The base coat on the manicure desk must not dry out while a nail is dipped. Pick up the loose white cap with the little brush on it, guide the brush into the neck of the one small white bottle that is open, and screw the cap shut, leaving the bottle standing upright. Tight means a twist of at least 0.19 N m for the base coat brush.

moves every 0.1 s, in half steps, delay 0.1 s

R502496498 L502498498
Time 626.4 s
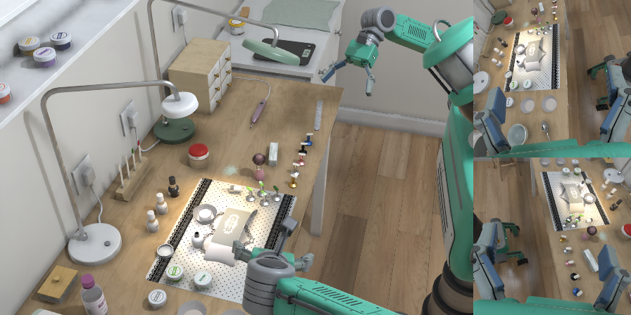C540 R564708569452558434421504561116e663717617 L508702421507558581598510483116e567647326

B501497500
B503489500
B506478500
B510466500
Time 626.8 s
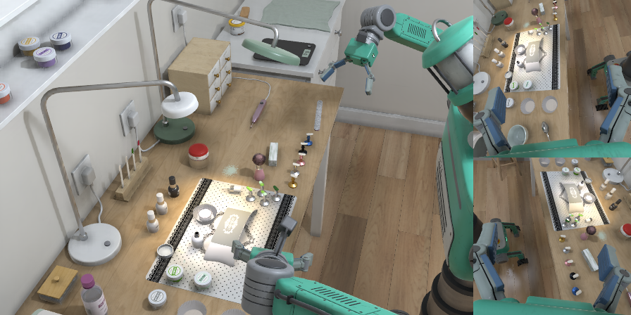C540 R563707570452558434421504561116e663717619 L507703422508558581598510484116e567647328

B513456500
B515448500
B516443500
B517440500
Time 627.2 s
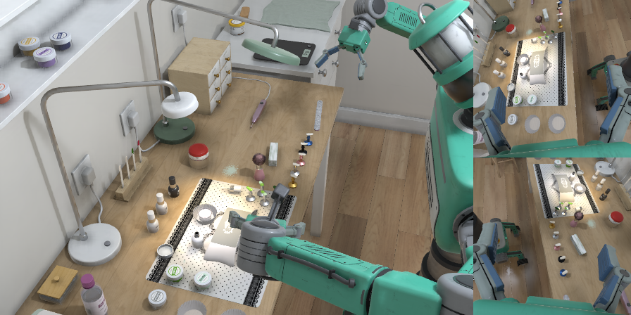C540 R562708593452558434421504561116e662718637 L506703445508558581598510483116e565646347

B518439500
B518438500
B517440500
B516444500
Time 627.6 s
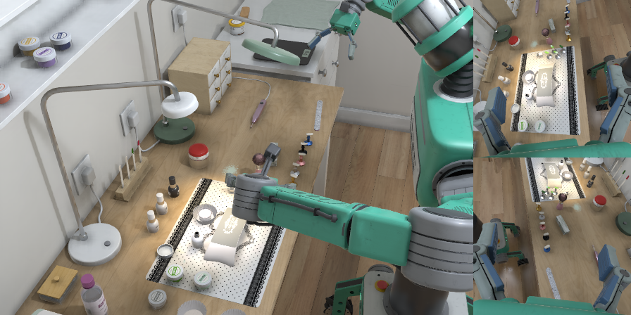C540 R559708621452558434421504561116e659717665 L503703473508558581598510483116e563647375

B515450500
B513457500
B510466500
R501494490 B506477500
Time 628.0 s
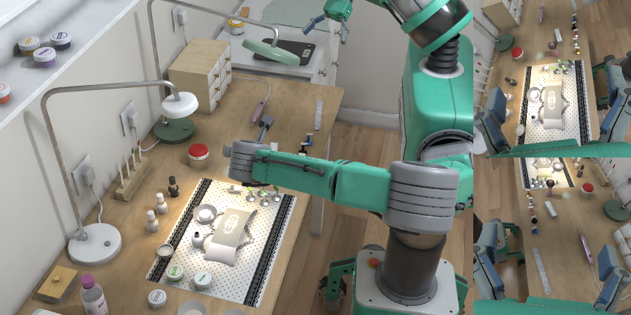C540 R558708643452557434421505561116e657717688 L501702495508559581598510483116e561647397

B503489500
hold
hold
hold
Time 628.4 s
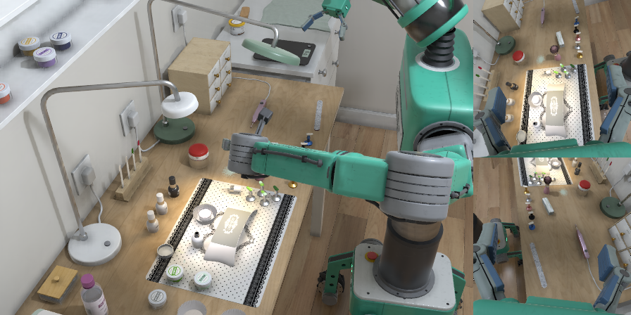C540 R557708646452558434421504561116e656716695 L501703498507558581598510484116e561648403

hold
hold
hold
hold
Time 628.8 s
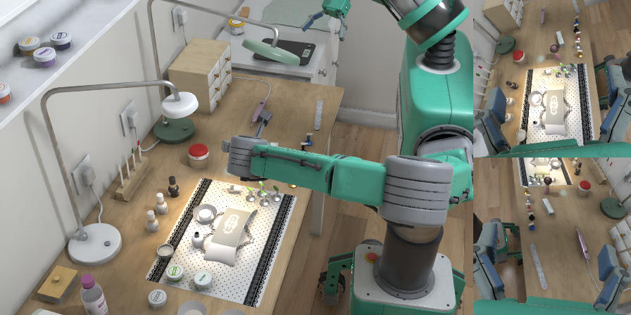C540 R557708647452558434421504561116e657717695 L501703499508558581598510483116e561648404

hold
hold
R497498494500500500460 L502500500500498500460
R482508479500498500460 L499512514500486498460
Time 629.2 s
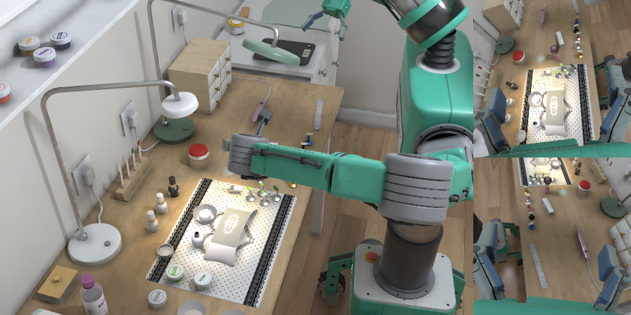C540 R557708647452558434421504561116e657717695 L501702499507558581598510484116e561647404

R462520461500498500460 L497528532498470496460
R443532445502498502460 L494544549497454494460
R432538434500496502460 L495554559497444494460
R428540430500496502474 L493560561497440492460
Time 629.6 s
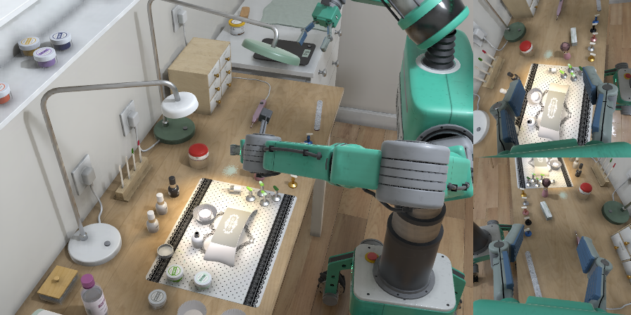C540 R547714638453558433420504559067e652709697 L500710508489560579599507509076e560643408

R426542430500498502500 L493560563497438492460
R426542430500498502500 L493562563495436492462
R428542430500496502500 L495562563495436492500
R428542430500496504500 L495562563497438494500e430488639
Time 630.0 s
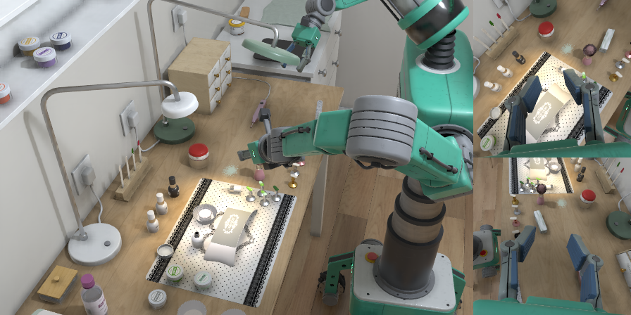C540 R531723623456558432418504557045e633689700 L498724522459564565585502552032e551636425

R425540428500498504500 L495562563497440494500e433496656
R425540428500498502500 L493564563497440492500e442510666
R427540428500496502500 L493566559497442492500e454524667
R427542428500496504500 L493570555497446494500
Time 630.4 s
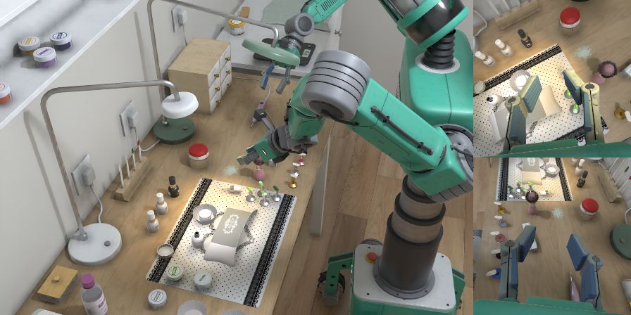C540 R514733608457558430416503554045e606676694 L496738536439568539554499584033e537634457

R425540426 L491570553498452496500
R425540426502498502500e395524447 L488572543498460496500
R427538428502496502500e405534446 L485572531498470496500
R434536434 L482566520500484498500
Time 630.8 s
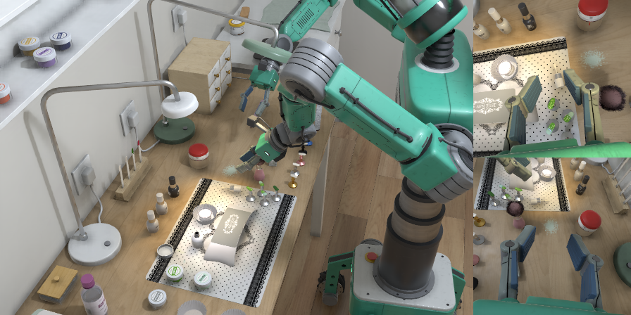C540 R496744591459558429414501551045e577680681 L492757547432572514520500598033e529648491

R443530441500498502500 L481556508
R456522452 L484544499
R467516463500500502500 L488532499
R482506479 L494516501
